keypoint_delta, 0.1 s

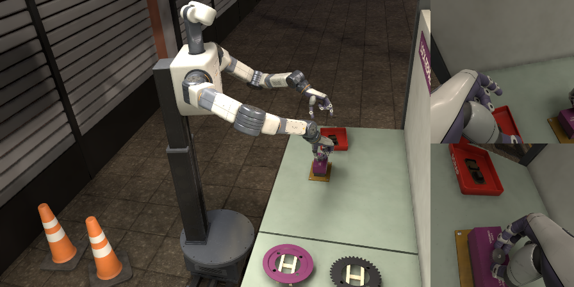R 349 1021 1481, -1 100 0, 85 1 53, 19, tips 14 28 124, 24 63 125, 6 63 125, -10 40 66, -22 39 59. L 400 918 1688, 2 82 -57, -96 17 22, 49, tips 15 -3 125, 15 -90 126, 6 -44 74, -10 -40 66, -22 -39 59. Base. Camera 1101, -6 51 85, 99 13 0

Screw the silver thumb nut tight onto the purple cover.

R500500500511500513489500487t503516495i499493498m499493497r500500497l501500497 L500499499504500500495502502t500500500i500500500m500500499r500500499l500500499 B500500500
